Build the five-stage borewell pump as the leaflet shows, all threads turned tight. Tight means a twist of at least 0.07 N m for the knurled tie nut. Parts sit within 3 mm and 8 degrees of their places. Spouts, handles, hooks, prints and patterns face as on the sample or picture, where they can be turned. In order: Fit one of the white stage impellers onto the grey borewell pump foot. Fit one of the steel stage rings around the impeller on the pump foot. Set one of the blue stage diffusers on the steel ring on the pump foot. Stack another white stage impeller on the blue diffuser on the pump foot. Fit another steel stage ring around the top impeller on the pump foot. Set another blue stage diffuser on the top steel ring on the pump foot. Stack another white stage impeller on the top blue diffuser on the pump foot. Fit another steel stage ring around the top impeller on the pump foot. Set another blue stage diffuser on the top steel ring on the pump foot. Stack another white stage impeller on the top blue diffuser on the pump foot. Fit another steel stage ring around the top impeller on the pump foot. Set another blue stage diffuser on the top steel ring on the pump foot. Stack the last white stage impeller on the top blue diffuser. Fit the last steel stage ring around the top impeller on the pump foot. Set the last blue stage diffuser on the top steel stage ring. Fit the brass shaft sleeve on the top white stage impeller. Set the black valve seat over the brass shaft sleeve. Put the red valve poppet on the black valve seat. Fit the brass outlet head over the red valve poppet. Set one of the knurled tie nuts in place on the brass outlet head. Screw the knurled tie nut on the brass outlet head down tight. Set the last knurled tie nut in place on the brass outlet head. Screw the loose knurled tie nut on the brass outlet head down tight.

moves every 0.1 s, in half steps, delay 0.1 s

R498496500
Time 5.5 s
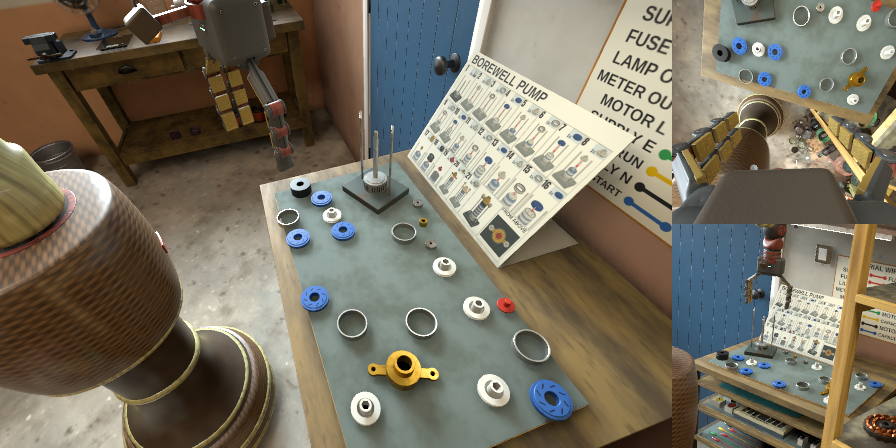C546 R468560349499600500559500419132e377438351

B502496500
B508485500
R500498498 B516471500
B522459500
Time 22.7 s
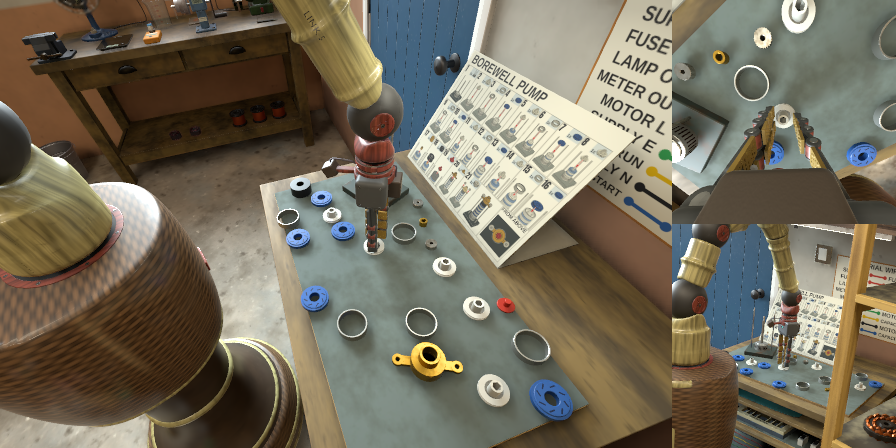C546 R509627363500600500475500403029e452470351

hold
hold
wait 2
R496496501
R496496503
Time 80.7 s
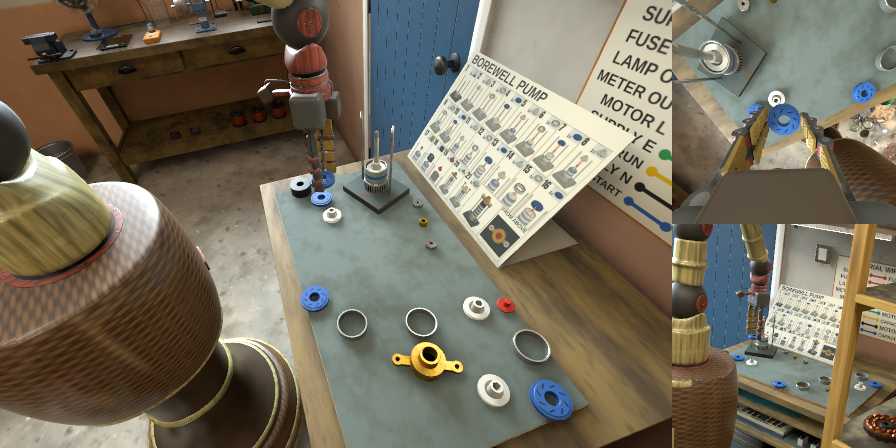C546 R485598385500600499483499401052e422449357

R562428550500506500500
R564432553500506500500
R566436553502506500500
R564446551
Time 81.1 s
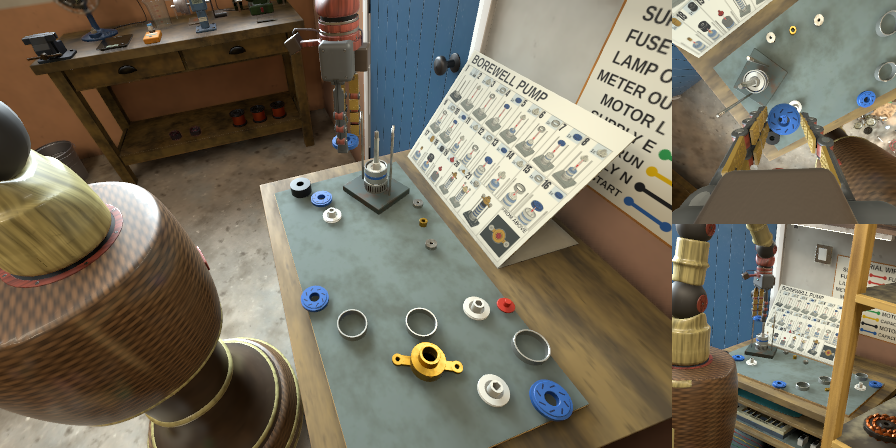C546 R499584396499600499479499402052e424449359

R562456548500504498500
R552476541500504498500
R541496532
R525520519502502500500
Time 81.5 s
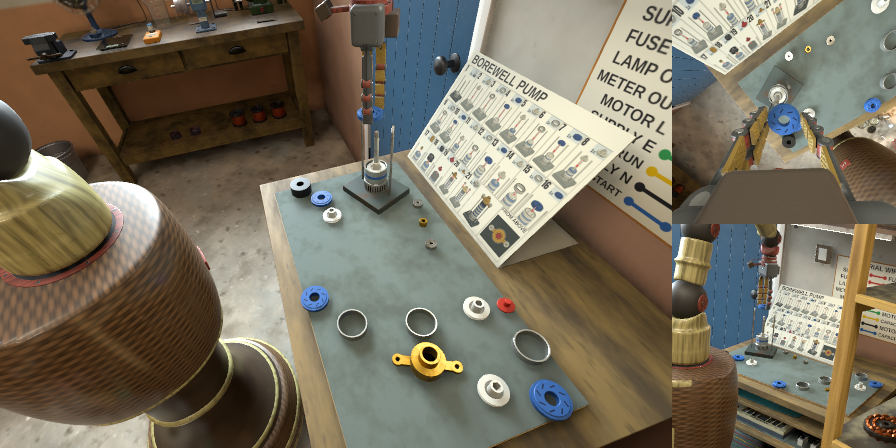C546 R512577406500600499476499403052e431452364

R511532508
R502532500
R500522498
hold
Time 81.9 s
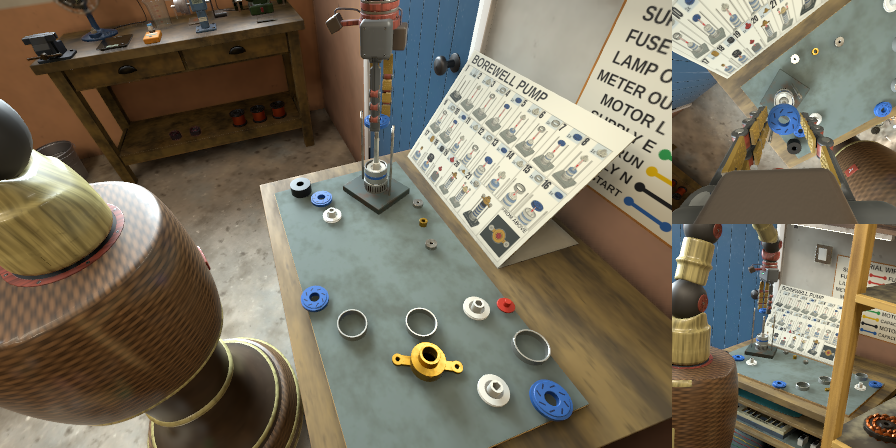C546 R514583408499600500475500403052e435456367

R498502498
hold
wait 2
R498508498
R498524498
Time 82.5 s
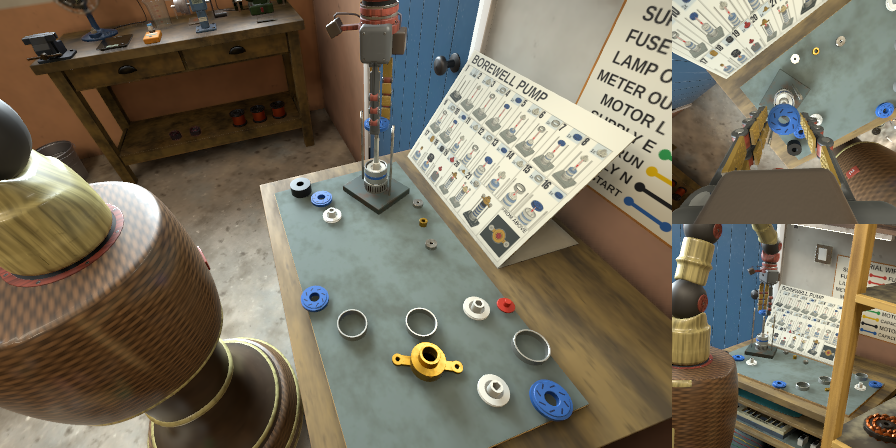C546 R514585408500600500475500403052e436456367

R498548498
R498564498500502498500
R498572498
R498570498
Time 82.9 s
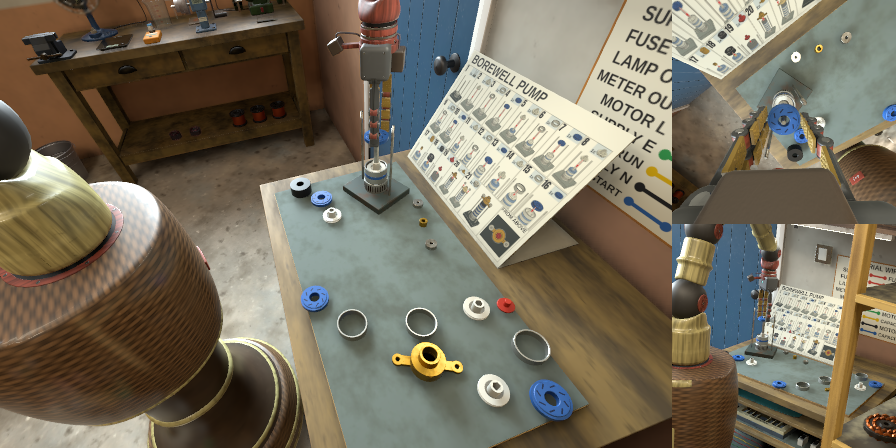C546 R514592408499600500475500403052e440460369

R500556498
R500542498
R498528498
R498520498
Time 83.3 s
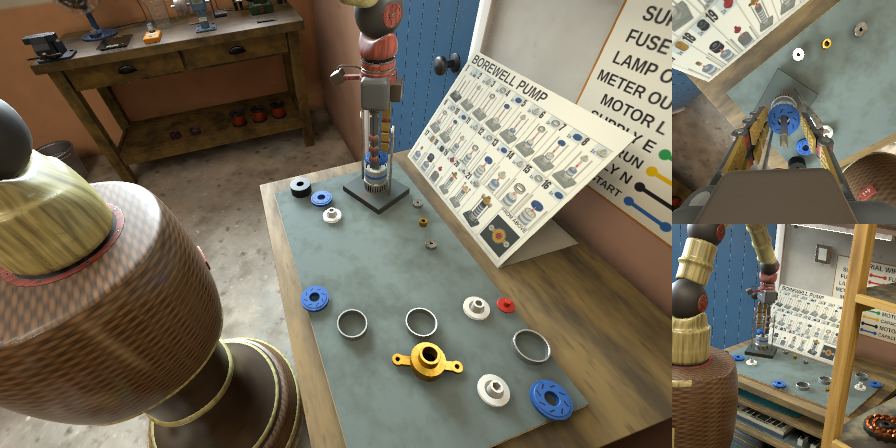C546 R514607408500600500474500403052e445466372

R498508498
hold
hold
R500496498500500500513
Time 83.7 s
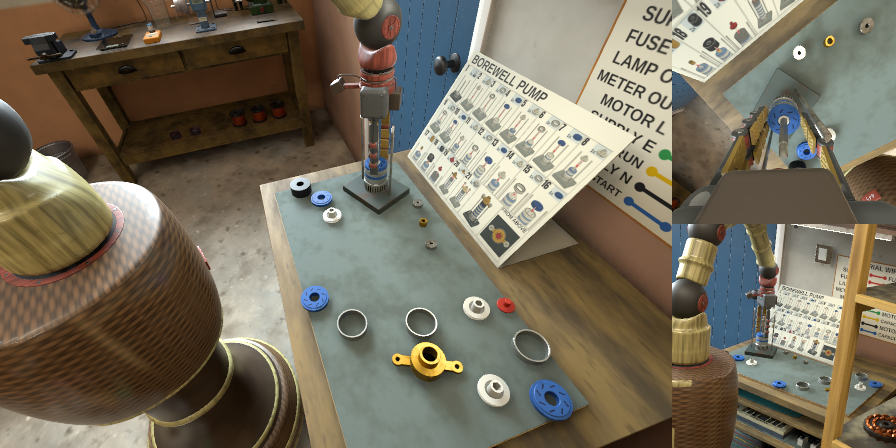C546 R514610408500600500474500403052e446468372

hold
hold
hold
hold
hold
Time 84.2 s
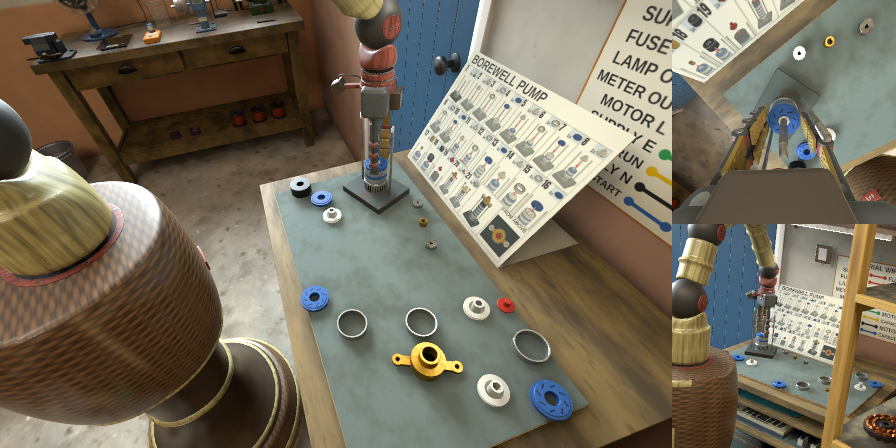C546 R514610408500600500474500403054e446468373

hold
hold
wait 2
R498484498
R498464498
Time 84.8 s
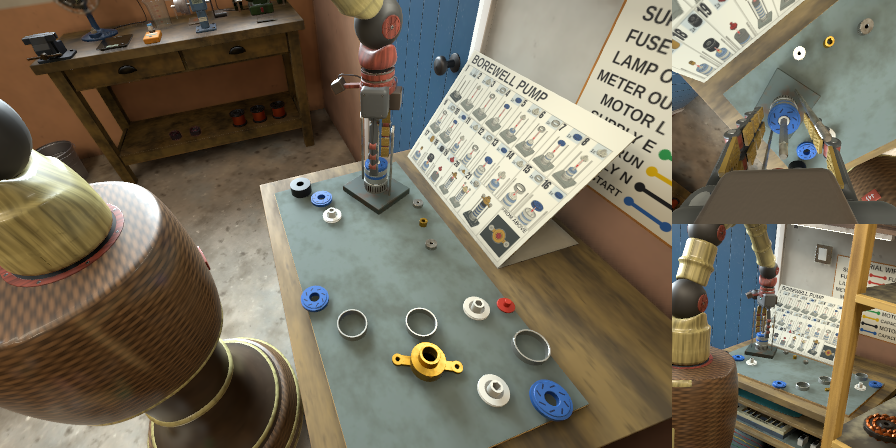C546 R514610408500600500474500403065e446468373

R498436498
R496414499
R499396496500498500500
R502392488
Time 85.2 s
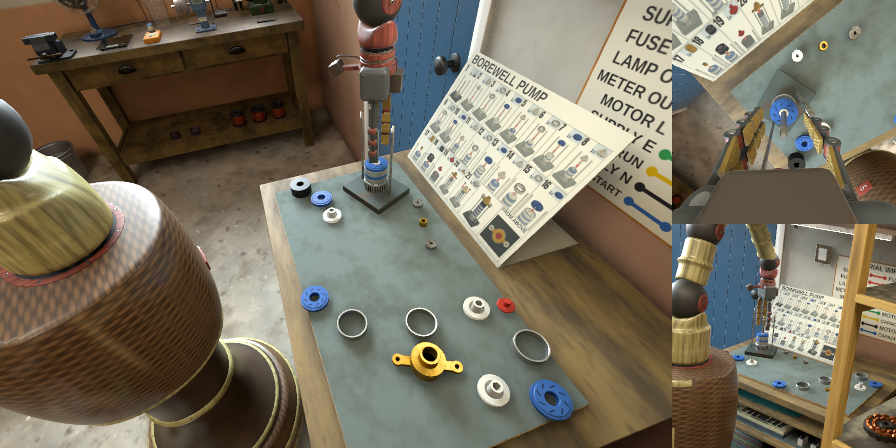C546 R514599408501600500474500403065e441462370

R513404466500498502500
R524422442500496502500
R536448418500494502500
R542470401500494500500
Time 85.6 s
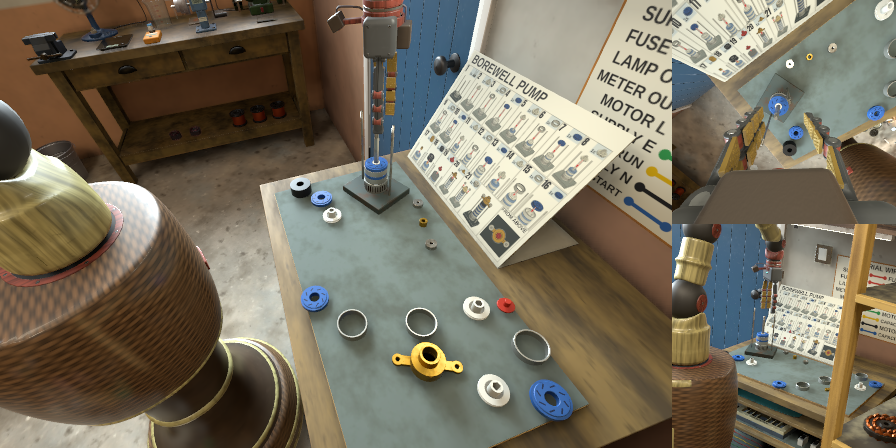C546 R517579402500600500476500403065e435454363

R545492392498494500500
R545502392498494500500
R545514396498494500500
R543522397498494498500
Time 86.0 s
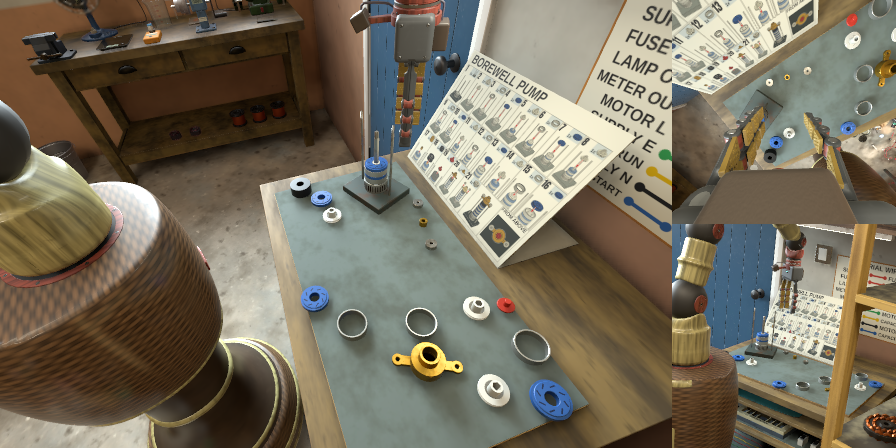C546 R526577381500600501481500402065e438454355

R544530399498494498500
R542536401498494498500
R540542403498494498500
R539546405500494498500
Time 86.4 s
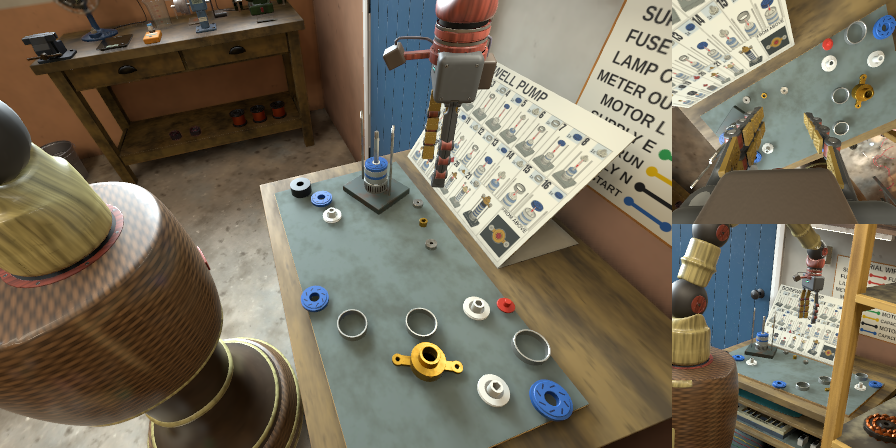C546 R536583359499600500485500401065e446459347

R537552410500494498500
R536558412498494498500
R535566418498494498500
R533572424498494498500
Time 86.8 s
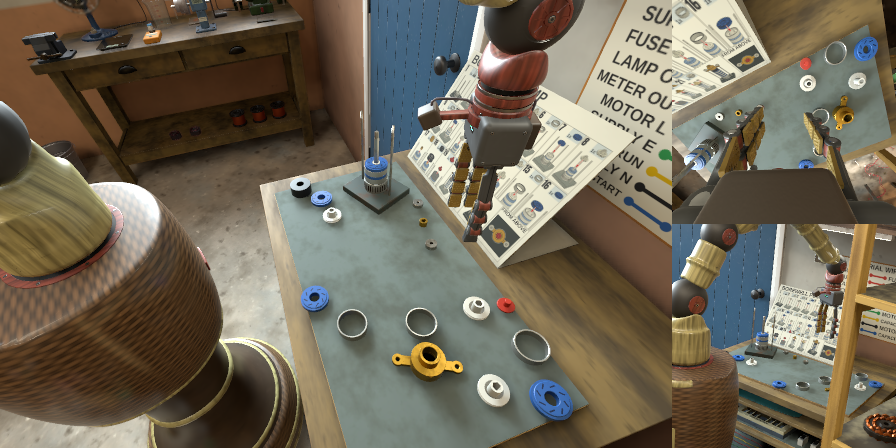C546 R544594340499600501490501401065e456467338

R527578437
R519580451498496498500
R510572470
R504560487500498498500
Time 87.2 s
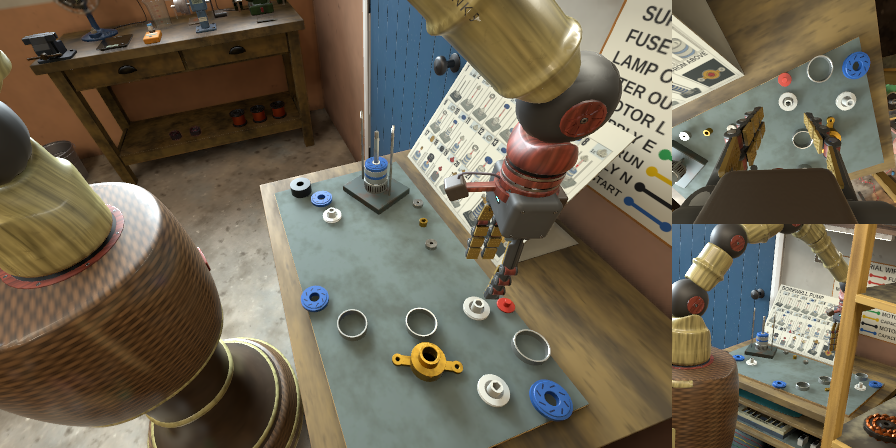C546 R551611326499600500493500400065e466479331

R500542498500498498500
R496528501
R498510500
hold
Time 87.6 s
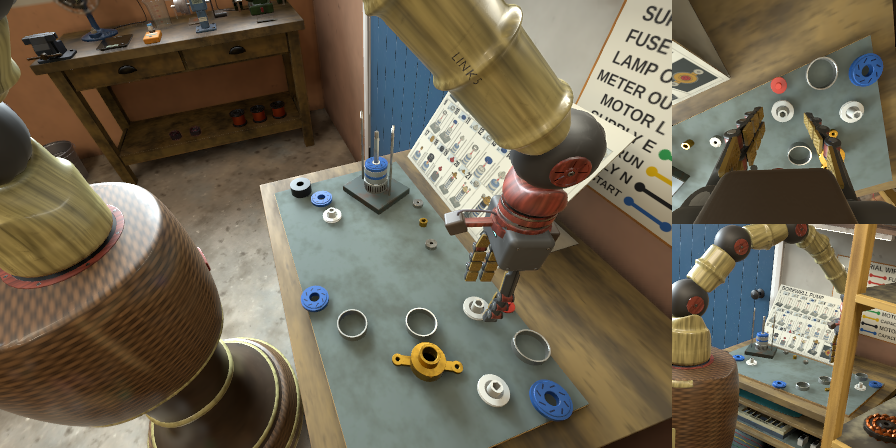C546 R552622324499600500495500400065e470485330

R498496500
hold
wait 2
R496494503
hold
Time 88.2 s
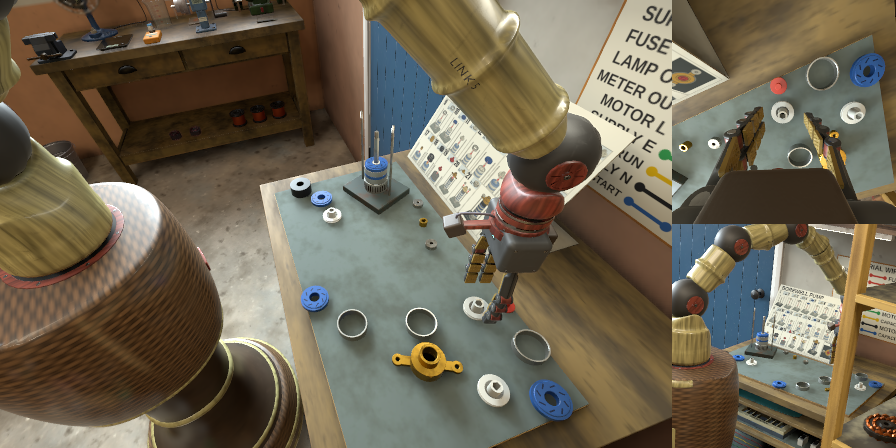C546 R552622324500600500494500400065e470486330

R496496503
hold
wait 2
R496508503500500500466
R497522505500498500500
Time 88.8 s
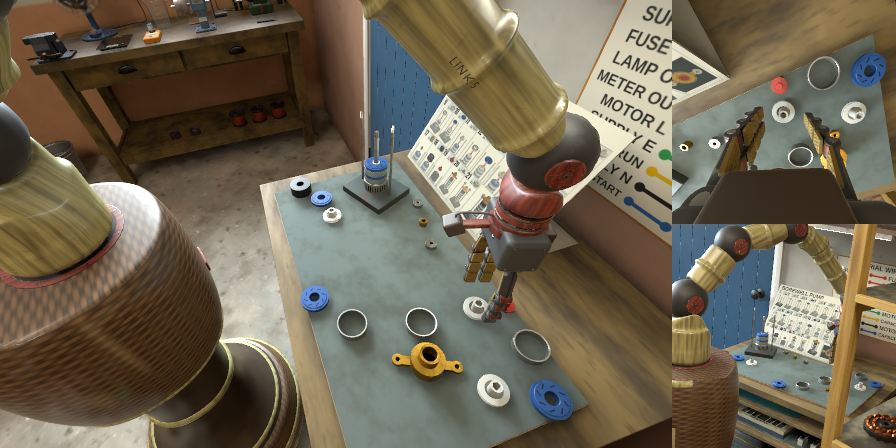C546 R552622324500600500494500400065e470485330

R496528503
R498524500
R498512500500500498500
hold
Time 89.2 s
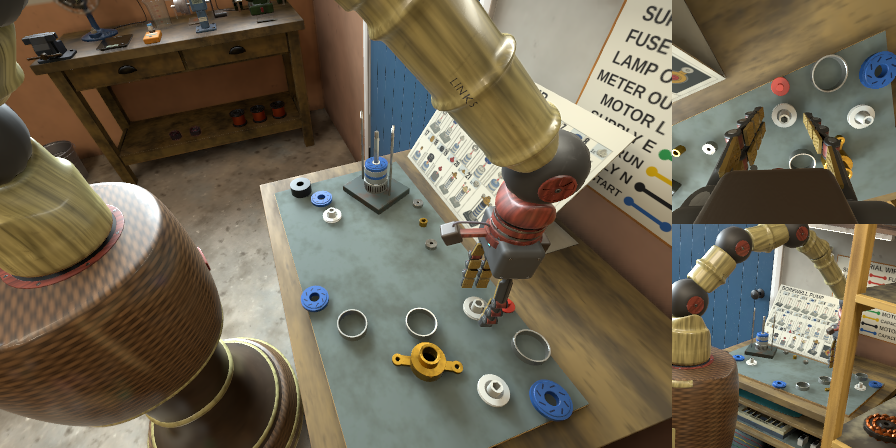C546 R552628324499600500495500400061e472489330

hold
hold
hold
hold
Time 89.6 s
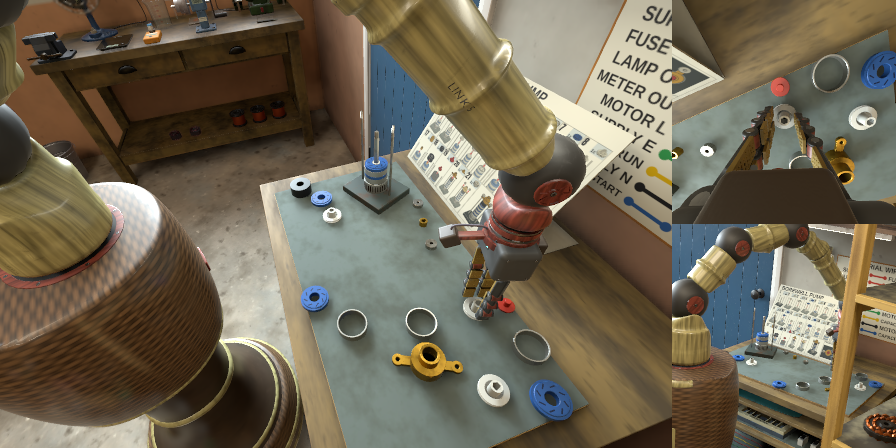C546 R551628324500600500495500400031e472489330

R496496501500500500481
hold
hold
hold
R498496500
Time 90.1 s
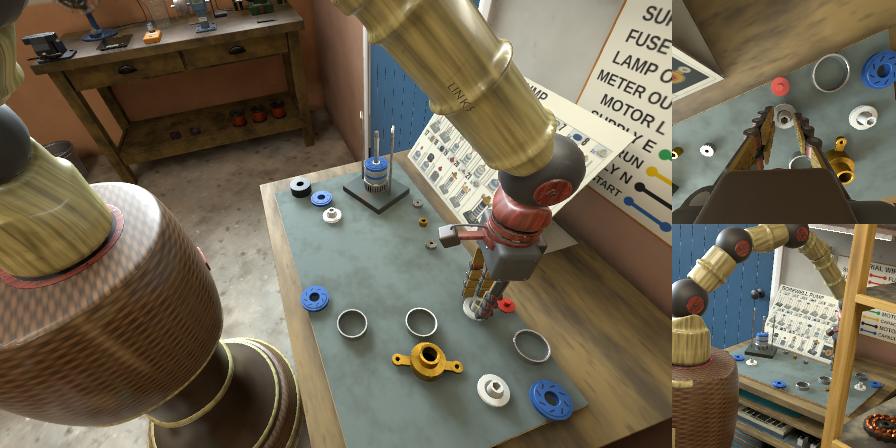C546 R551629324500600500495500400031e472489330

hold
hold
hold
R498494500
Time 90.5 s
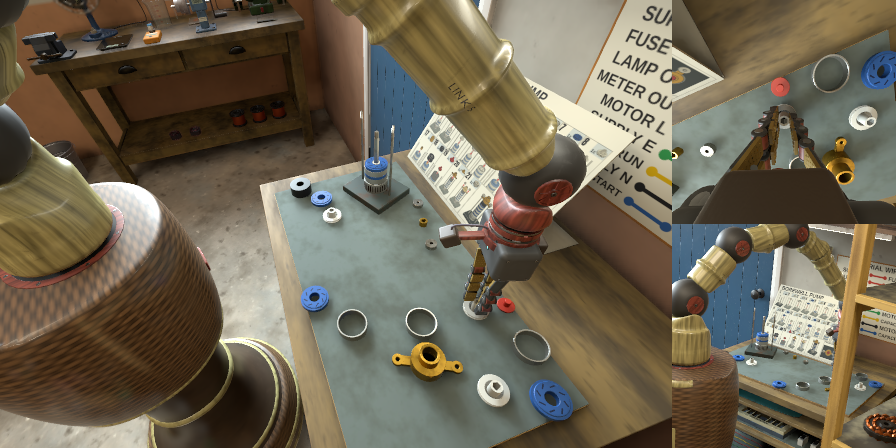C546 R551629324500600500495500400016e472489330

R496482501
R496466503
R492444511500502500500
R486426526500504500500
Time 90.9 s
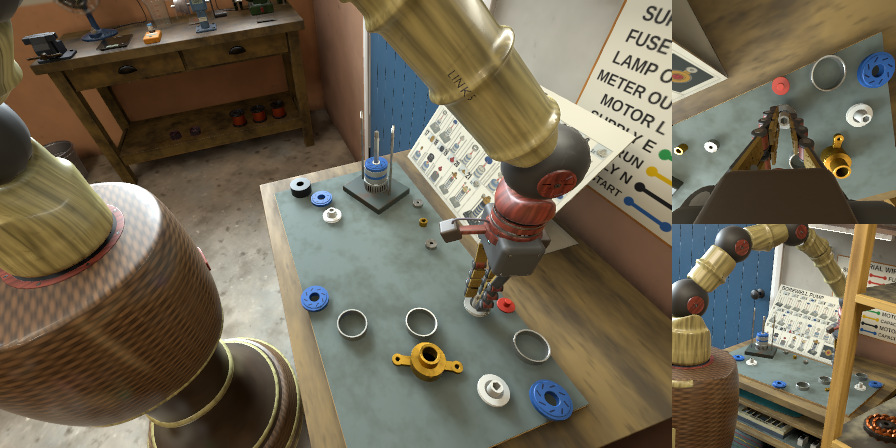C546 R551626325500600500495500400016e471487331

R478416546500504500500
R470414559500506500500
R466418570500506502500
R464422574500506502500
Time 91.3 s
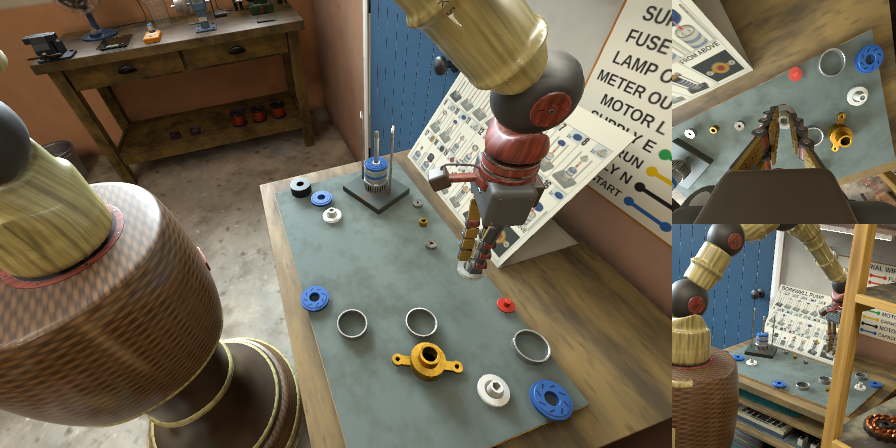C546 R547608335501600500491500400016e463476335

R463428578500508502500
R461432580502508502500
R460436583502506502500
R460438585502506500500
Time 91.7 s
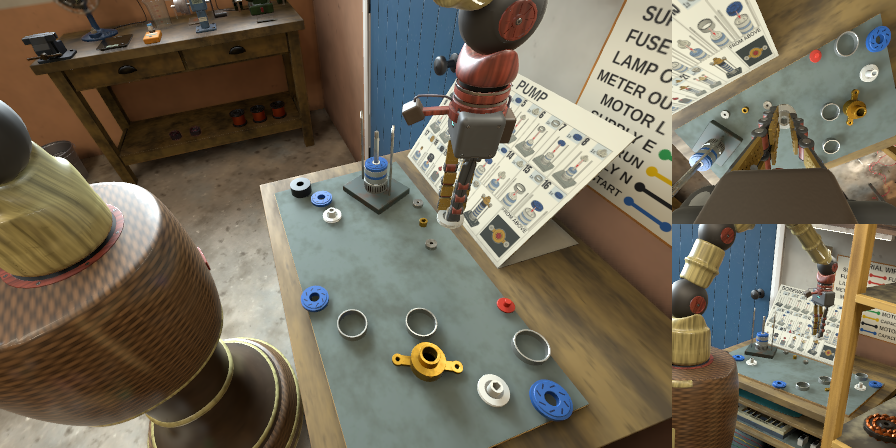C546 R539593351500600500487500401016e453465343

R458440587500508500500
R456442589500508502500
R457448591502508502500
R455452592502508502500
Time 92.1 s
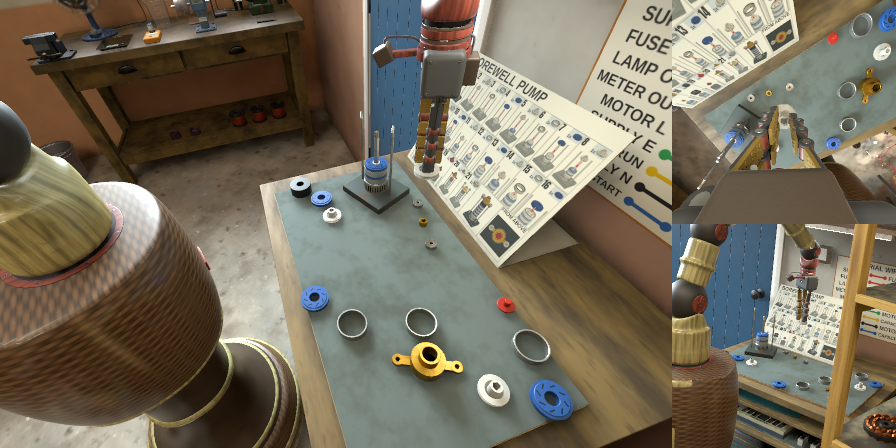C546 R531582370501600499481499402016e443457350

R455456593502508502500
R455460595500506502500
R453472596500506500500
R455482595502506500500
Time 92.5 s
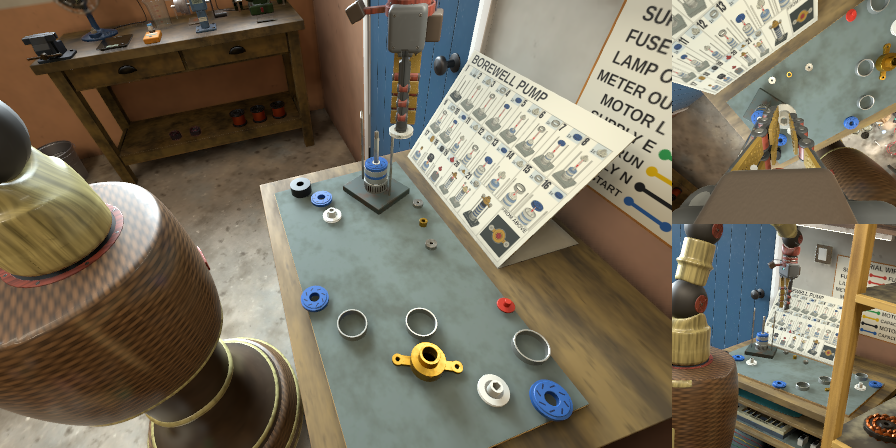C546 R522573389500600499476499403016e436453357

R460500585502506502500
R466518572502504502500
R476538546502504500500
R487544524
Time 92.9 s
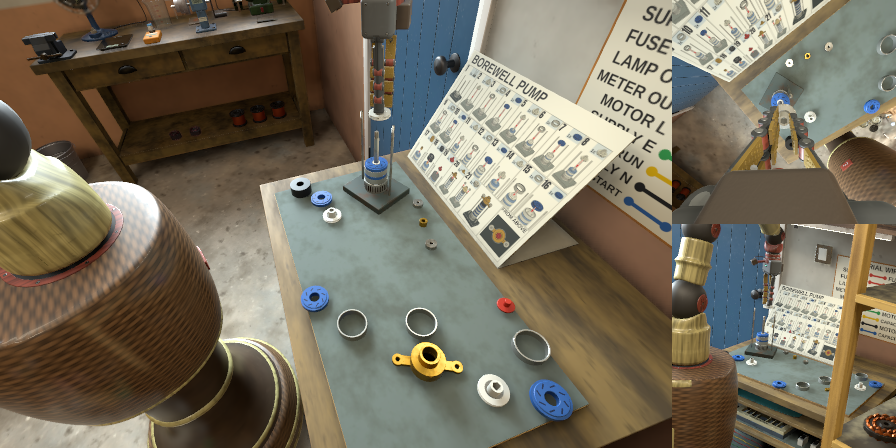C546 R515575407500600499472499404016e433453364

R495538507502502500500
R498524498
R499510496
R499500496500500500500
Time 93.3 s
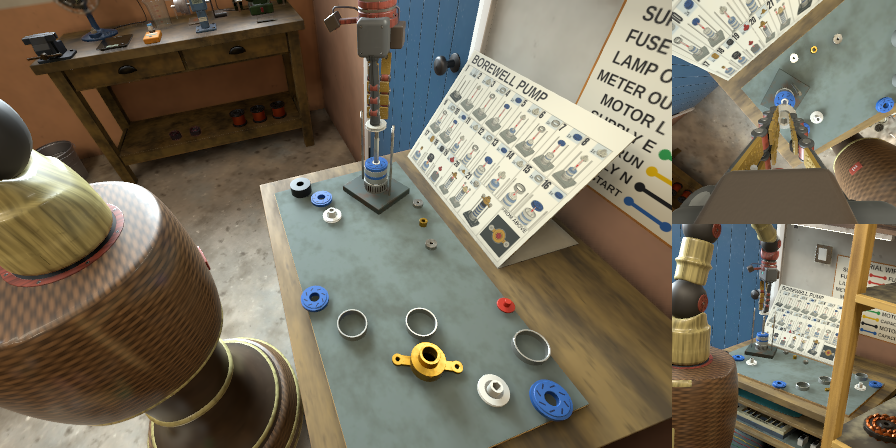C546 R514583409500600500471500404016e434455367

hold
hold
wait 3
R499498496
hold
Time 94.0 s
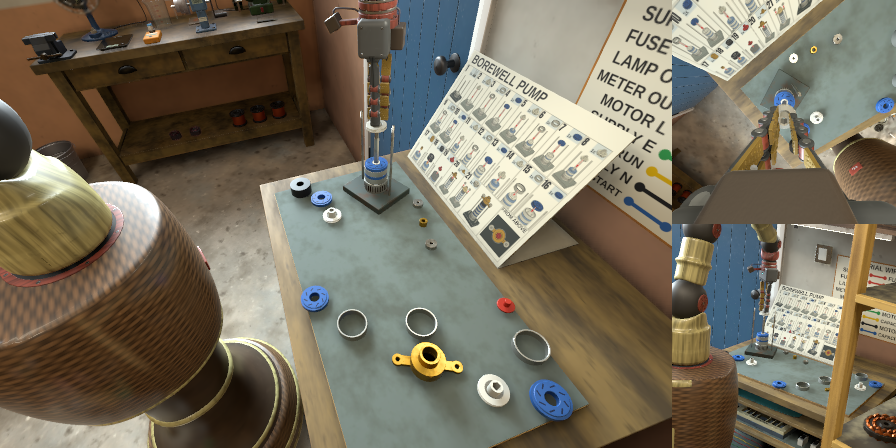C546 R514583408500600500471500404016e435456367

hold
hold
R498504498
R498514498500498500500
R498524498
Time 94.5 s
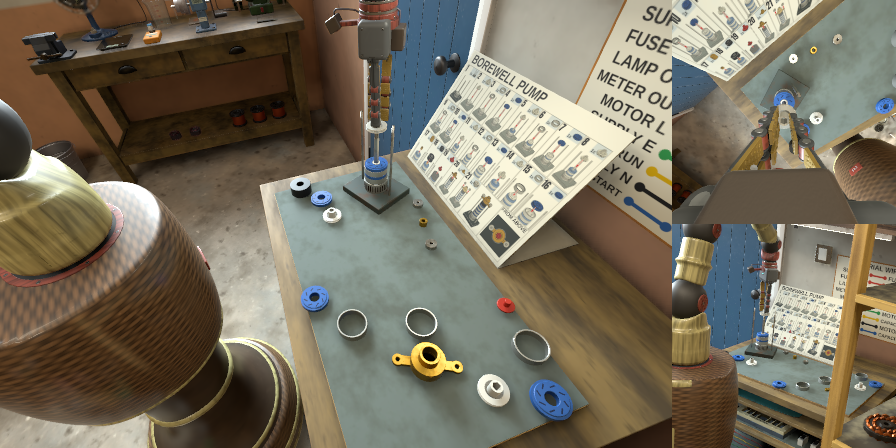C546 R514583408500600500471500404016e435456367

R500528498
R498526498
R498520498
R498510498
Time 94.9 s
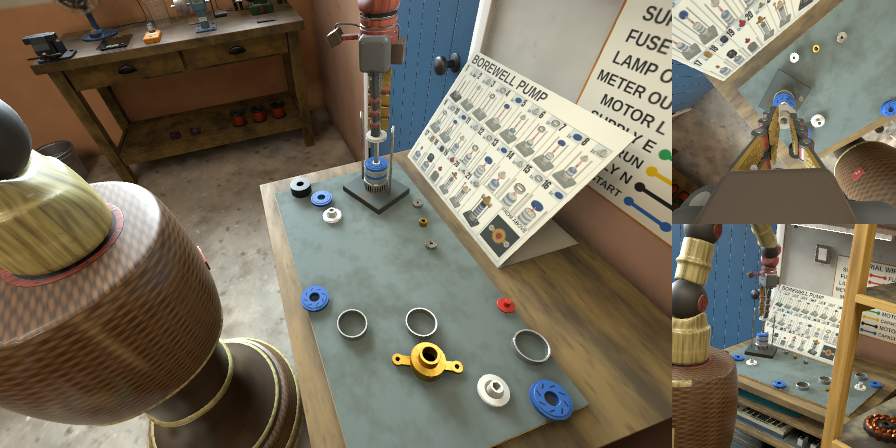C546 R514589408500600500472500404016e437458368

hold
hold
hold
R498506498
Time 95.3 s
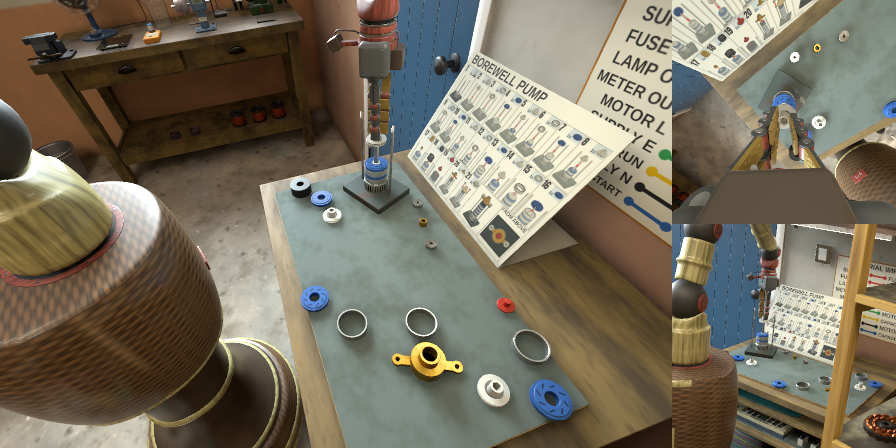C546 R514591408500600500472500404016e438459368

R498516498
R500534498
R500546498
R498548498
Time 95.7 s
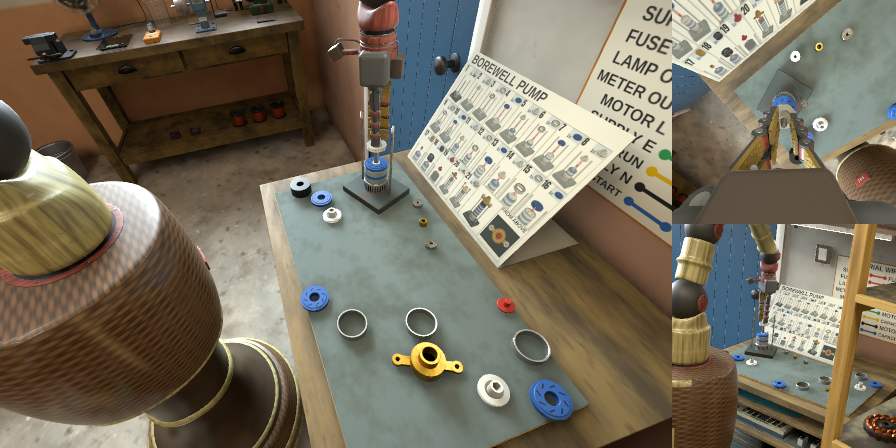C546 R514596408500600500472500404016e440461369

R498542498
R498528498
R498516498
R500504498
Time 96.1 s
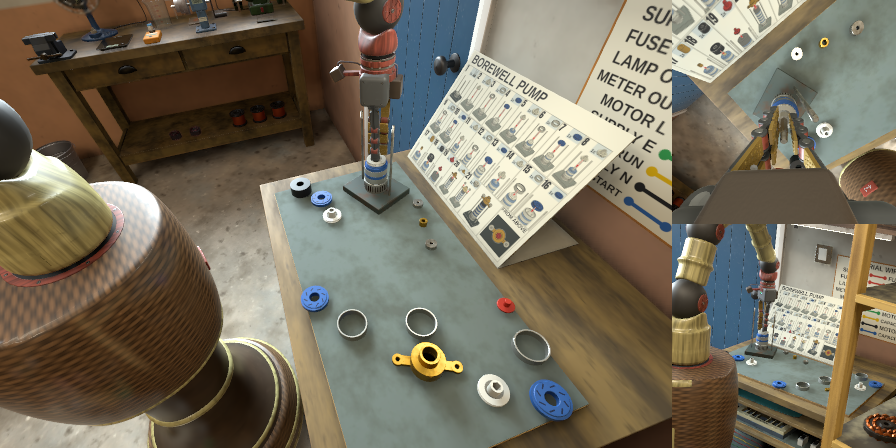C546 R514605408500600500472500404016e443465371

hold
hold
R498500498500500500512
hold
hold
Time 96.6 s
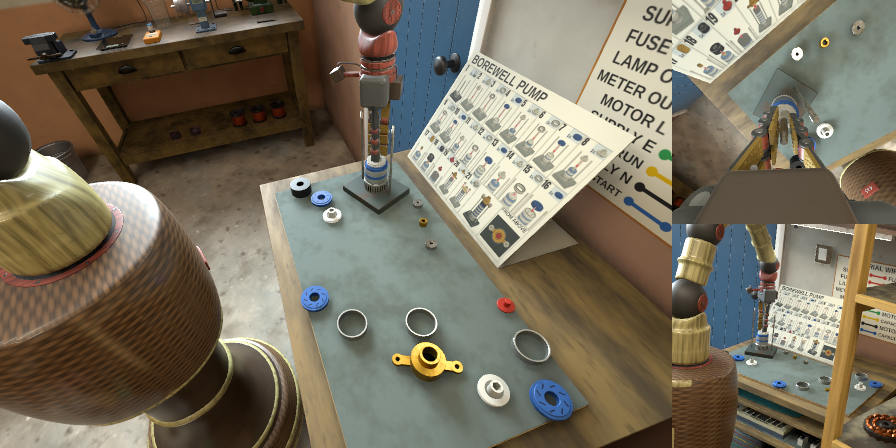C546 R514605408500600500472500404015e444465371

hold
hold
hold
hold
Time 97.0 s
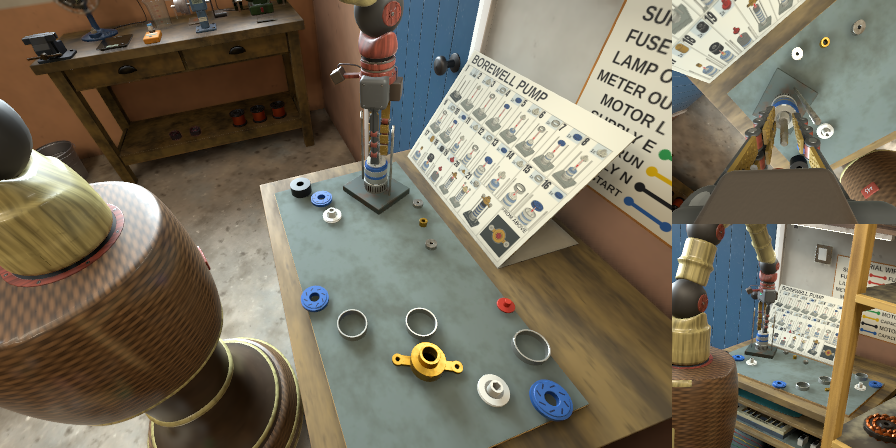C546 R514606408500600500472500404028e444466371

hold
hold
R500484498500500500539
R500468498
R498440498
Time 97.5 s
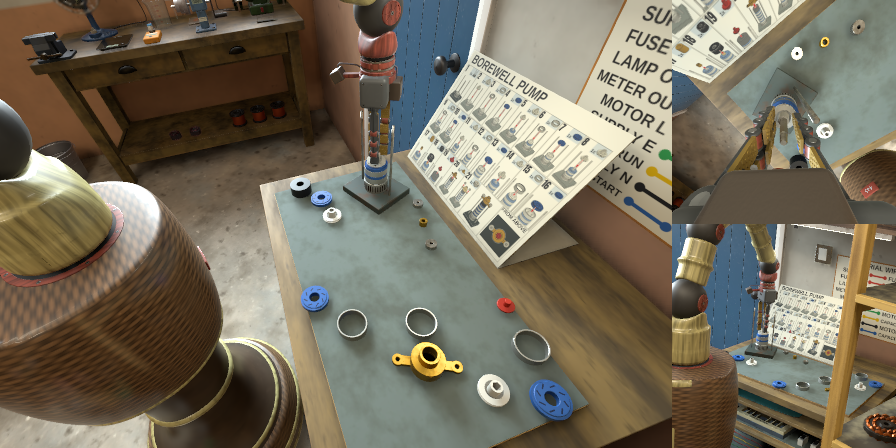C546 R514605408500600500472500404028e443465371

R495420497
R497404494
R496406484
R493420465
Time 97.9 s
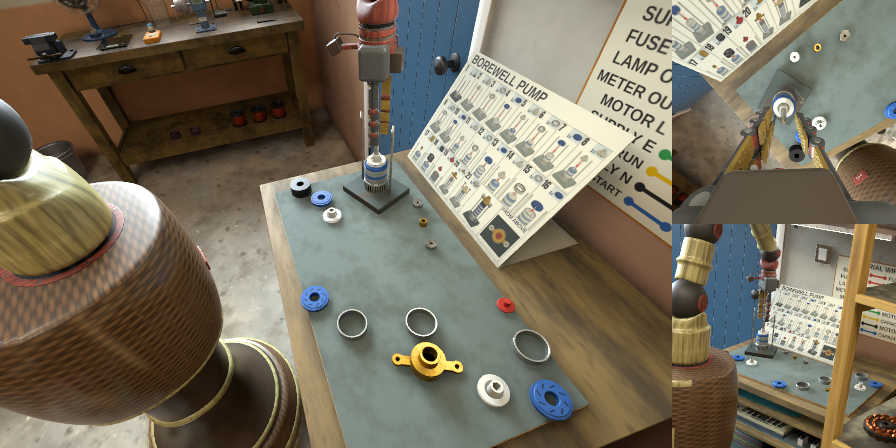C546 R514590408500600500472500404040e437458368

R487444439
R481472414500498500500
R479494398
R478514392
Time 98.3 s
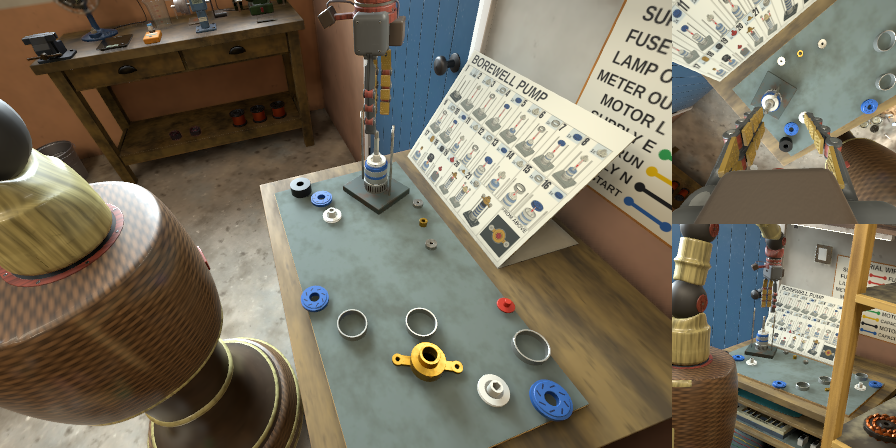C546 R511578397501600500473500404067e430451360

R478526394
R479534398
R479538398498498500500
R477542400
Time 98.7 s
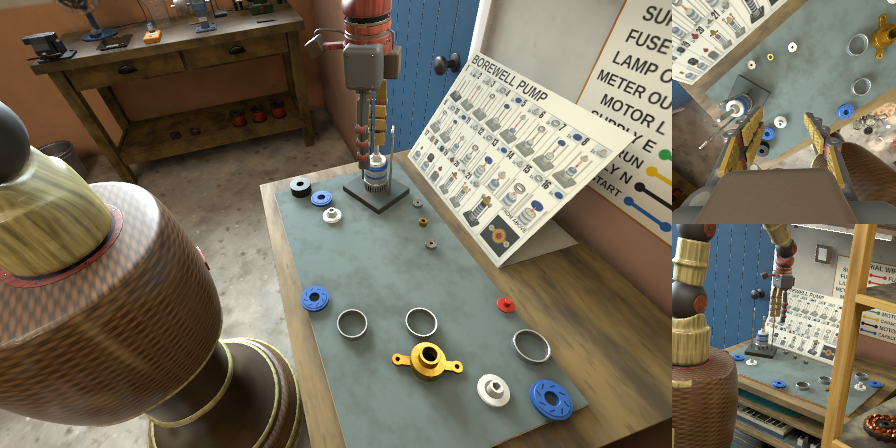C546 R507583374500600501473501404067e426449351

R478546402
R478548404
R480552404
R480554406498498500500
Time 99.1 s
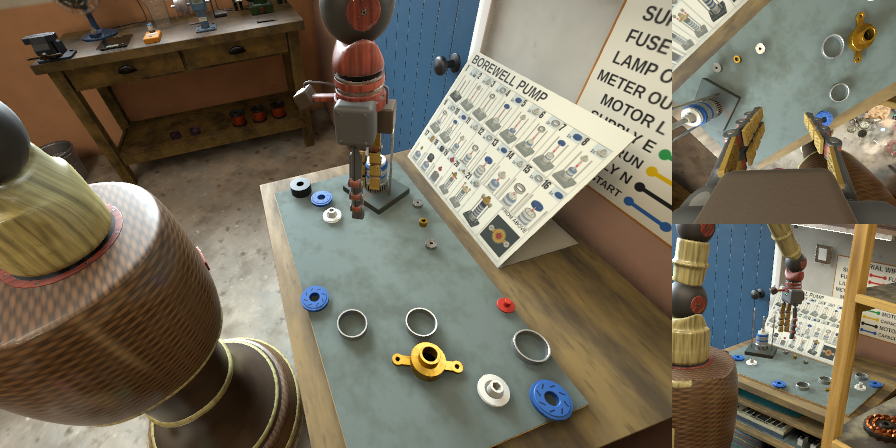C546 R503593354500600501474501404067e428450344

R480556408
R481560410
R479562412
R481560422
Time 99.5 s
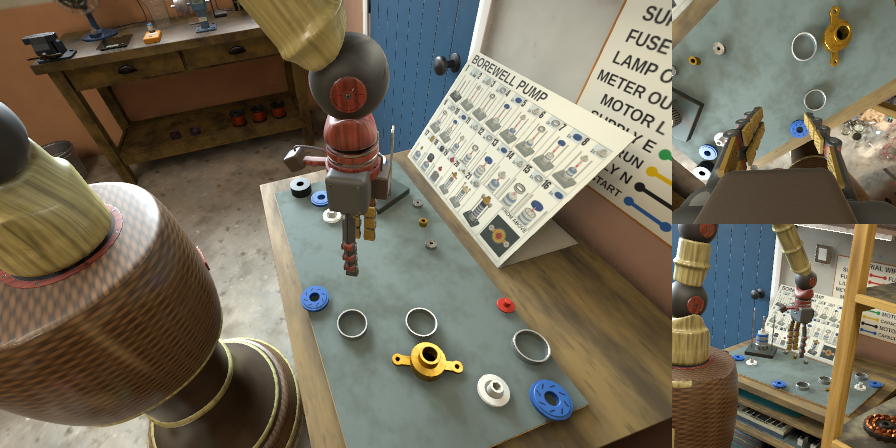C546 R499605334500600501475501403067e433454336

R484558434498498498500
R489554453
R492548473
R496534488
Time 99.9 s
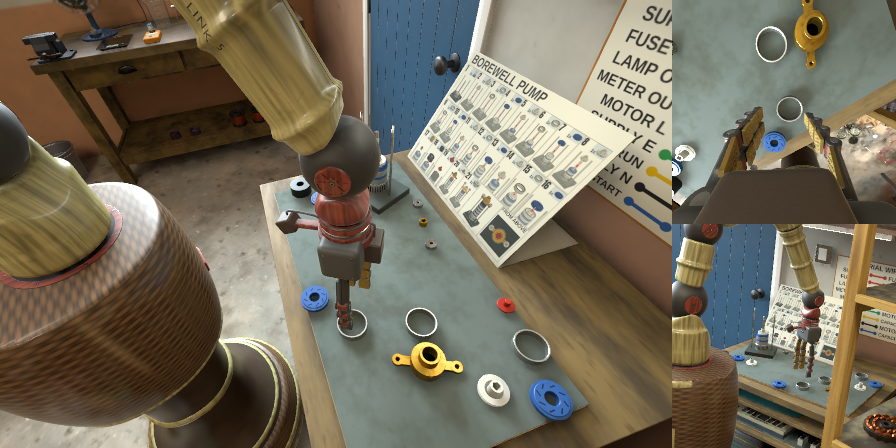C546 R496618320500600501475501403067e439460328

R497522496
R498510500
R496502501498500500500
hold
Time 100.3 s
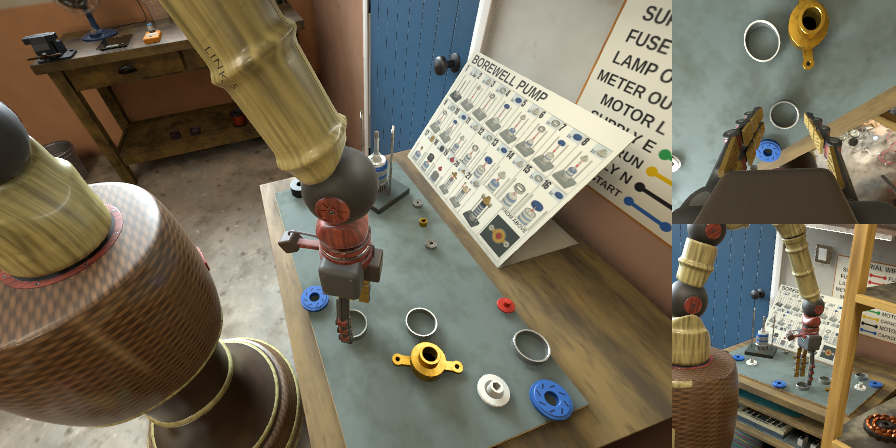C546 R496624318500600501475501403067e443464327

hold
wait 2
R496498503
hold
R496496503
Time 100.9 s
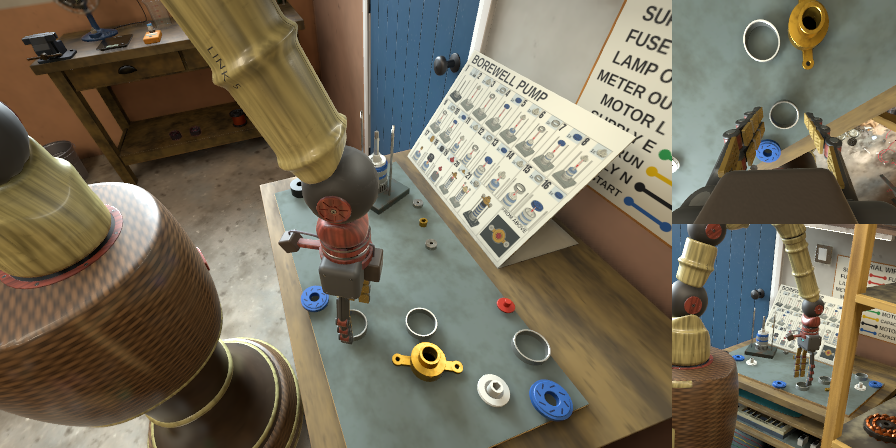C546 R496624318500600500475500403067e443464327

hold
hold
hold
R498510498
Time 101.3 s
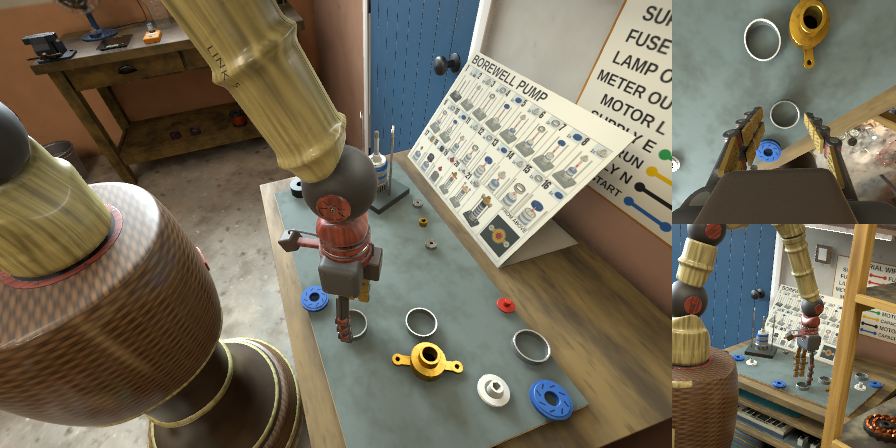C546 R496624319500600500475500403067e443464327

R498522498
R498528498
R500520500
R498510500
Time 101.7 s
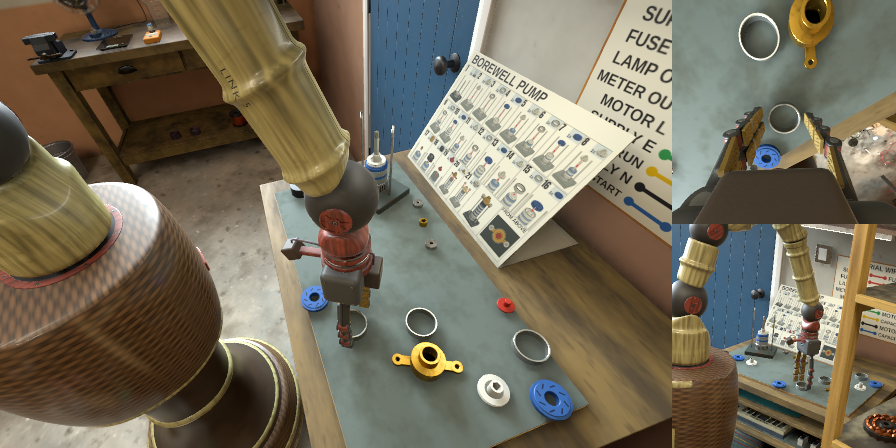C546 R496629318500600500475500403067e445467327

R498500500
hold
hold
R498496500500500500482
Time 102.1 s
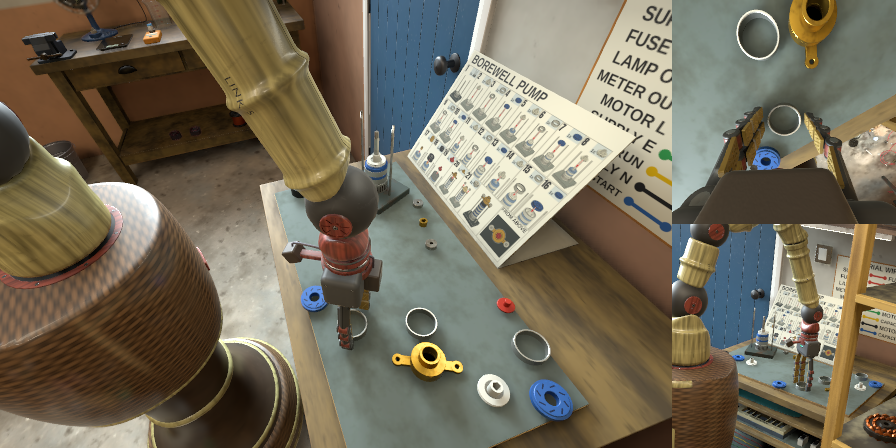C546 R496630318500600500475500403067e446468326

hold
hold
hold
hold
hold
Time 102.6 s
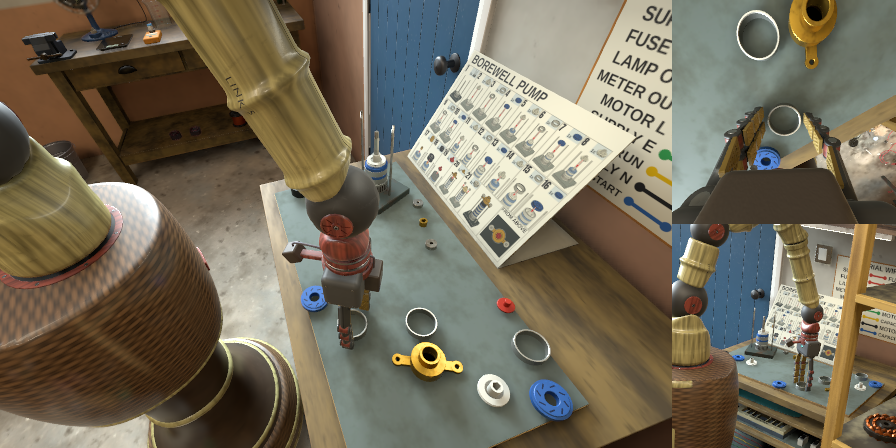C546 R496630318500600500475500403062e447468326

hold
hold
R498494500
R498484500
